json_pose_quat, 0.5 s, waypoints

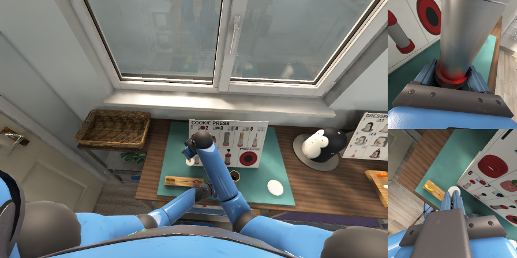R 460 54 230, 23 26 -94, 74 -67 0, 9. L 390 -179 30, 40 -84 -37, -90 -43 0, 70. Base. Camera 103 5 932, 58 4 -81, 7 -100 0
{"right": {"position": [0.460, 0.054, 0.230], "rotation": [0.072, -0.899, -0.400, -0.161], "gripper": 0.009}, "left": {"position": [0.390, -0.179, 0.030], "rotation": [0.300, 0.701, -0.442, 0.472], "gripper": 0.070}, "base": [0.000, 0.000, 0.000]}

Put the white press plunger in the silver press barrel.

{"right": {"position": [0.414, -0.141, 0.275], "rotation": [0.044, -0.957, -0.230, -0.168], "gripper": 0.000}, "left": {"position": [0.390, -0.178, 0.030], "rotation": [0.300, 0.701, -0.442, 0.473], "gripper": 0.060}}
